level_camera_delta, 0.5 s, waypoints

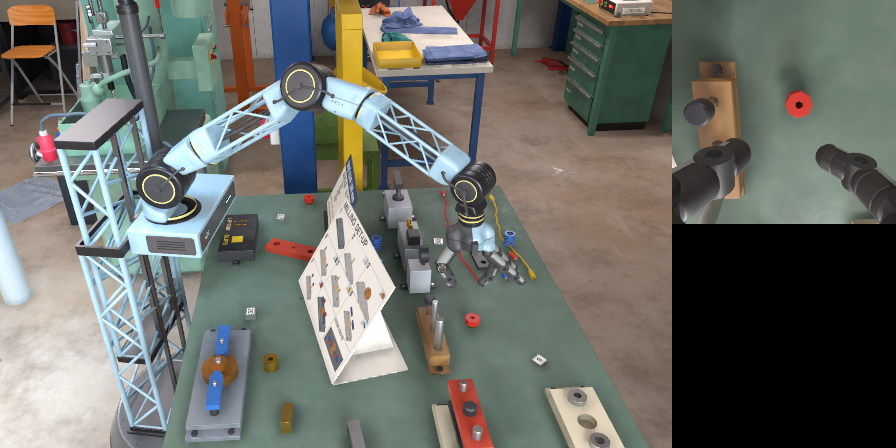R 307 943 1228, 4 100 1, 100 -4 0, 52, tips 0 -39 176, 30 121 161, 0 36 178, -30 125 157. Base. Camera 1103, -1 53 85, 100 2 0

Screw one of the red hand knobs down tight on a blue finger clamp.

R532578508498474497501t500500500i500502498m500500500r500500500 B500500500
